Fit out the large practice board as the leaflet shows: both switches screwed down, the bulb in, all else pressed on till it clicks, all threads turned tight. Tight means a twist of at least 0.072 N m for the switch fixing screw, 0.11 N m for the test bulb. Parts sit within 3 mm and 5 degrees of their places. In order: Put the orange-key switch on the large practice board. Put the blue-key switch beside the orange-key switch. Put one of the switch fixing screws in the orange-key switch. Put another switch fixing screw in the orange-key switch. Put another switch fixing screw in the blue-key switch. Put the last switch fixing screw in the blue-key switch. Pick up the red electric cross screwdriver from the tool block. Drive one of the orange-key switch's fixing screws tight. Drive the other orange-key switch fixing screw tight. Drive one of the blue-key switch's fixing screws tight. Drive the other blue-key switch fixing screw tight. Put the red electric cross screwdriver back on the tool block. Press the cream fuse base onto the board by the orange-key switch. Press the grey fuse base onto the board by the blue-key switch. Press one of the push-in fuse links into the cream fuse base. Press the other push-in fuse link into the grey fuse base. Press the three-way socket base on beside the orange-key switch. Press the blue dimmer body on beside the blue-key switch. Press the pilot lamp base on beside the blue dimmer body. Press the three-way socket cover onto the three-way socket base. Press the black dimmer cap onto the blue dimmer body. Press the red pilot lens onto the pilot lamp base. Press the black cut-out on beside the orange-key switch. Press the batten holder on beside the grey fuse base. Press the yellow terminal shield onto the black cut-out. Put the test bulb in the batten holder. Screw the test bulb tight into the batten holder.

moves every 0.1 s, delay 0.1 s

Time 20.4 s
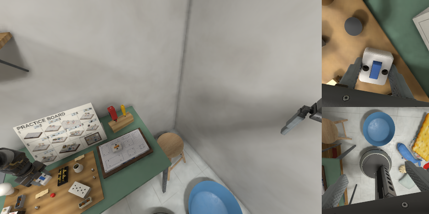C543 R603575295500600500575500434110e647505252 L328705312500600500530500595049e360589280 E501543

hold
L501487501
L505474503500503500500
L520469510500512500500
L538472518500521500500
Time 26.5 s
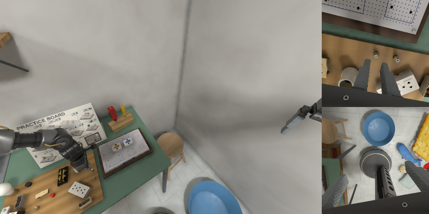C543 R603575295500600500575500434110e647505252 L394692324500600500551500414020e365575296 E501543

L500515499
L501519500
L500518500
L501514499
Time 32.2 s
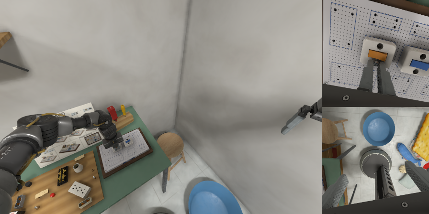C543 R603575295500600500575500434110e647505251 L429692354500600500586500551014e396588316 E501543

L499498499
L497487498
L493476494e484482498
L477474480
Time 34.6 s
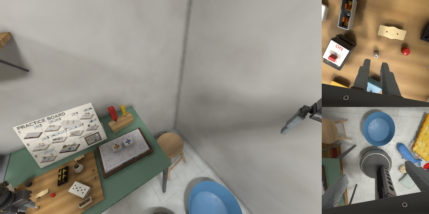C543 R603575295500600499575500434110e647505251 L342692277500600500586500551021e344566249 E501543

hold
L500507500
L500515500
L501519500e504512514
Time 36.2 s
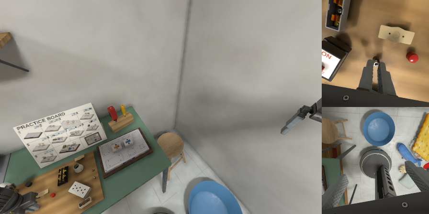C543 R603575295500600500575500434110e647505252 L342702277500600500586500551010e346573256 E501543

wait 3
L500500500500500500497
hold
hold
L500487500
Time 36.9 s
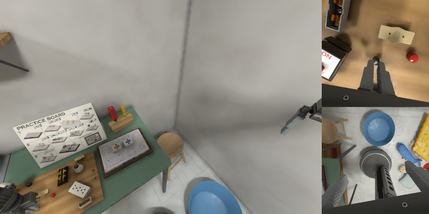C543 R603575295500600500575500434110e647505252 L342702277500600500586500551008e346573256 E501543

L502474502500498500500
L512467513500487500500
L524469525500475500500
L532478534500467500500
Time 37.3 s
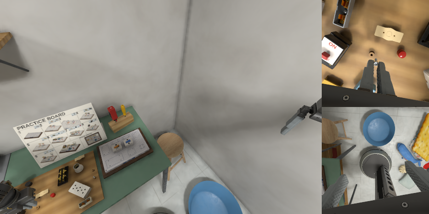C543 R603575295500600500575500434110e647505252 L346692281500600501579500562008e344567252 E501543

L535488537499463500500
L537493540499461499500
L537494541500461499500
L535495539500462500500
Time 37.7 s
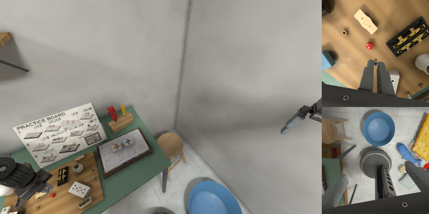C543 R603575295500600499575500434110e647505251 L360686296500600500536500593008e345568257 E501543

L537495538500461500500e513511536
L537494538500461500500
L537494540500461500500
L536495539499462500500
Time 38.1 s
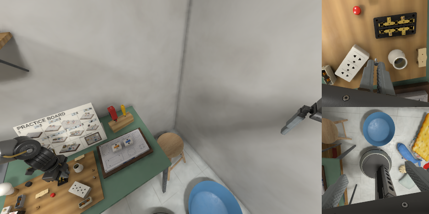C543 R603575295500600500575500434110e647505252 L375684313500600501481499598008e350573271 E501543

L536495539499462500500
L536495539500461500500
L536495539500461500500
L536495538500461500500e528508536
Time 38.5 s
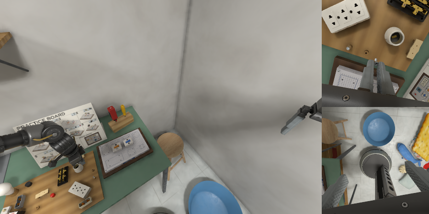C543 R603575295500600500575500434110e647505252 L391682329500600500432500573008e359578286 E501543

L536494538500462500500
L536494539500461501500
L536495539500461500500
L536496539500461500500
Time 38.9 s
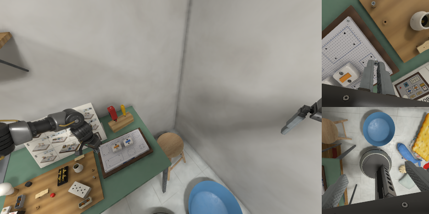C543 R603575295500600500575500434110e647505252 L406679345500600500403500525008e372582301 E501543

L535498538500462500500
L534504535500465500500
L529512530500470501500
L517517518501481501500
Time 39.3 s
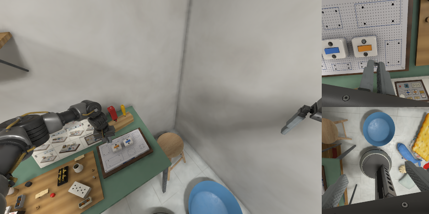C543 R603575295500600500575500434110e647505252 L420680361500600499404500473008e389586313 E501543

L507517508501492500500
L500512502
hold
hold
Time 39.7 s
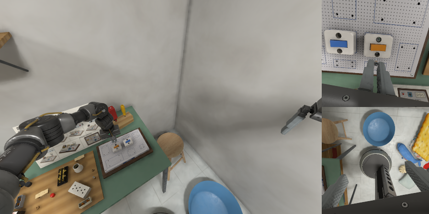C543 R603575295500600500575500434110e647505251 L423686364500600500408500461008e398590316 E501543

hold
hold
L501502499
L501504497
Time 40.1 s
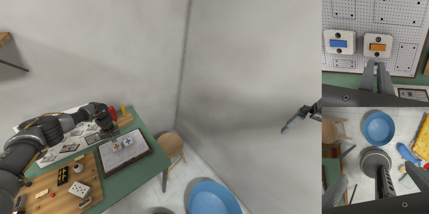C543 R603575295500600499575500434110e647505251 L423686364500600500408500462008e398591316 E501543

L501505496
L500504497
L500505497
L501506498
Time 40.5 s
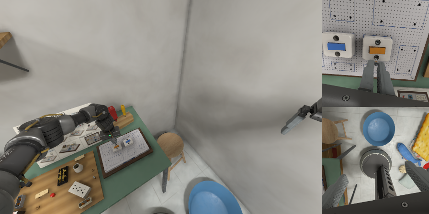C543 R603575295500600500575500434110e647505252 L424687363500600500408500462008e398592316 E501543

L501506499
L500506500500499500500
L499506500
L500505500
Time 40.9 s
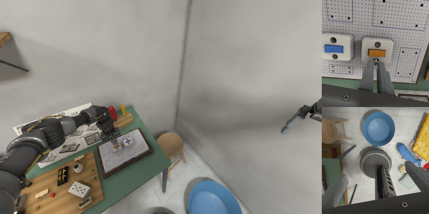C543 R603575295500600500575500434110e647505252 L424690363500600500408500461008e399593315 E501543

L501505500
L500505500
L500504500
hold
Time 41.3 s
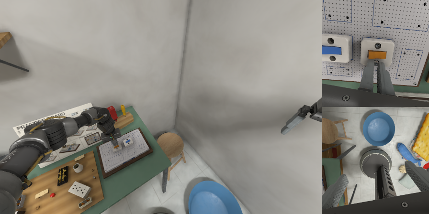C543 R603575295500600500575500434110e647505252 L424692363500600500408500461008e400594315 E501543

hold
hold
L500500499500500500506
hold
hold
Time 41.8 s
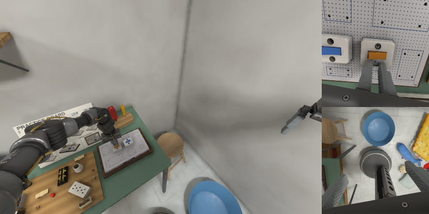C543 R603575295500600500575500434110e647505252 L424693363500600500408500461014e400595315 E501543

hold
L499493499e495493501
L498482497500501500500
L492476485500503500500
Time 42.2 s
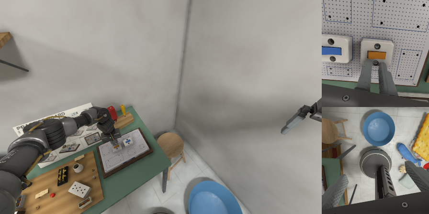C543 R603575295500600499575500434110e647505251 L424691362500600500408500461014e399594315 E501543

L483480464500506500500
L475488448500508500500
L472495440500509500500
L472500439499509500507e454494460
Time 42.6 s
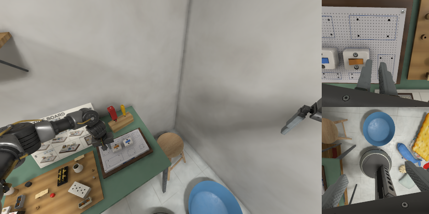C543 R603575295500600499575500434110e647505251 L416683347500600501405500470014e383590307 E501543

L473503440499509500500e459492460
L475507444499509499500
L478512450499508499500
L483517463500506500500
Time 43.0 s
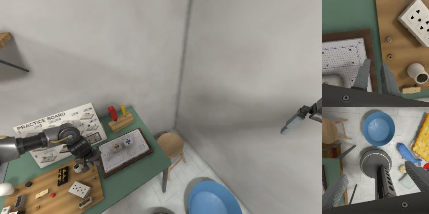C543 R603575295500600499575500434110e647505252 L405686323500600500402500482021e365588290 E501543

L490519480500503500500
L497515493
L500507499
hold
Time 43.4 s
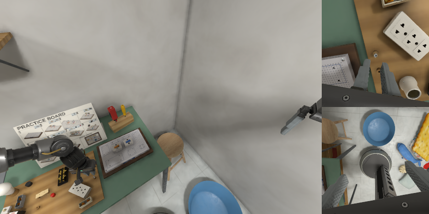C543 R603575295500600500575500434110e647505252 L402692315500600500401500486021e362590283 E501543

hold
hold
L499507500
L500515500
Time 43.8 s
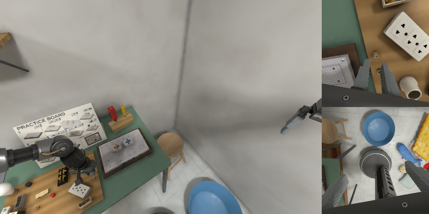C543 R603575295500600500575500434110e647505252 L402692315500600500401500486021e361590283 E501543

L500519500
L500517500
L500514499
L501510500
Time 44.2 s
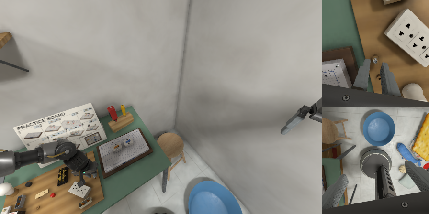C543 R603575295500600499575500434110e647505251 L402700315500600500401500486021e363593282 E501543

L500505500
hold
hold
L500500500500500500494
hold
